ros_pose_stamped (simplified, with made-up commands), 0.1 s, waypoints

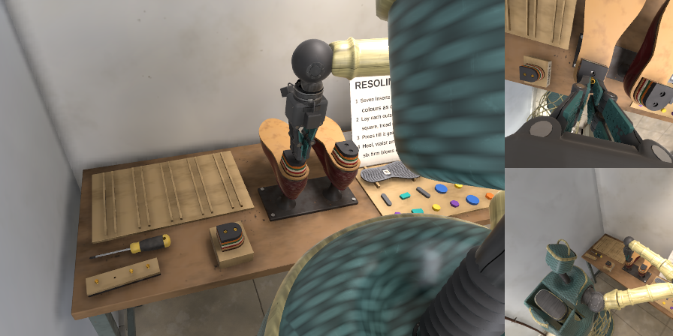R 590 -210 248, 0 -1 -100, -14 -99 1, 8. Base. Camera 2 204 822, 66 -32 -67, -41 -91 3
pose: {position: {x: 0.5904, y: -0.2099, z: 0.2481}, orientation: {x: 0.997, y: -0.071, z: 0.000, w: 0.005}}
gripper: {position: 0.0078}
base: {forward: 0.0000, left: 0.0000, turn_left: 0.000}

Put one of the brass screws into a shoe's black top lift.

pose: {position: {x: 0.5949, y: -0.2113, z: 0.2436}, orientation: {x: 0.997, y: -0.072, z: -0.001, w: 0.000}}
gripper: {position: 0.0052}
base: {forward: 0.0003, left: 0.0001, turn_left: 0.000}
